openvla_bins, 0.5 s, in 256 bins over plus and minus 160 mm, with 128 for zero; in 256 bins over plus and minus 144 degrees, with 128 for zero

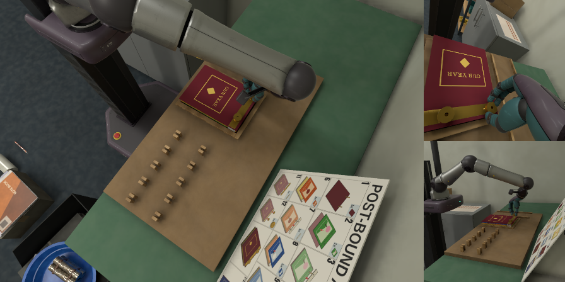R 121 -142 711, 4 34 94, -37 -87 33, 17, tips 15 29 124, 24 61 125, 6 61 125, -10 43 56, -22 41 51. Base. Camera 702, -4 -34 -94

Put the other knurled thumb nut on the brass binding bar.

128 130 134 128 128 128 5 128 128 128 128 128 128 128 128 128 128 128 128 128 128 128 128 128 128
